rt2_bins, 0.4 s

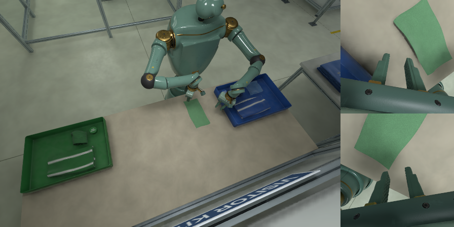R 361 -142 132, 2 -3 -100, 73 -69 4, 30. L 503 34 133, 0 -27 -96, -73 -66 19, 30. Base. Camera 888 -524 1094, -42 19 -89, 34 94 4

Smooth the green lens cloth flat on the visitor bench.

0 146 117 128 144 125 173 185 111 121 128 131 117 84 186 128 128 128
